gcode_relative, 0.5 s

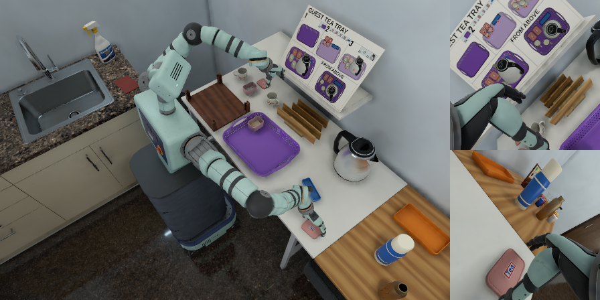R 324 -636 48, 0 -1 -100, 12 -99 1, 81, tips 13 -15 101, 17 94 102, 3 94 103. L 550 -71 353, 0 0 -100, -100 0 0, 80, tips 13 7 104, 18 -86 105, 3 -85 105. Base. Camera -168 -834 1318, 26 50 -83, 82 -56 -8

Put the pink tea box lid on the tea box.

T1 G91 G1 X-1.5 Y0.5 Z-38.2 A0.0 B0.0 C0.0 S80.0
T2 G91 G1 X0.0 Y0.0 Z0.0 A0.0 B0.0 C0.0 S79.5
